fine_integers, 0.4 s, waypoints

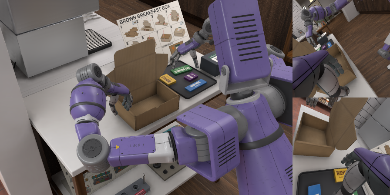R 577 -197 980, -1 0 -100, 59 81 -1, 96, tips 15 -9 124, 21 103 125, 4 103 125, -12 104 122. L 475 225 991, 0 0 -100, 1 100 0, 36, tips 15 -21 124, 21 -72 125, 4 -73 125, -12 -73 121. Base. Camera -370 709 1783, 65 -46 -60, -59 -81 -2
57708,-19717,98050,-9727,-29817,99,9600,1489,-928,12389,2115,10283,12493,357,10295,12509,-1244,10393,12165,47494,22543,99126,102,31390,-76,3622,1536,-2112,12406,2073,-7204,12538,415,-7263,12532,-1208,-7308,12136,0,0,0

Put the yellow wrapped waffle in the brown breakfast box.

61800,-17731,96819,-16249,-26876,21,9600,1492,-951,12414,2112,10303,12475,358,10316,12507,-1239,10350,12153,47477,22539,99158,10,31451,-27,3639,1548,-2080,12411,2070,-7213,12538,412,-7257,12535,-1211,-7296,12135,-1,28,1
